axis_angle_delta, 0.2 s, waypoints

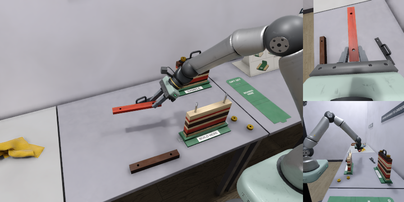R 531 369 167, 12 70 -70, 99 -17 0, 29. Camera -69 631 777, 68 -28 -68, -39 -92 -1

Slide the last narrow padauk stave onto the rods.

position: -1.8 -4.7 1.8; rotation: -0.02 -0.04 1.00 1.5; gripper: 0.1
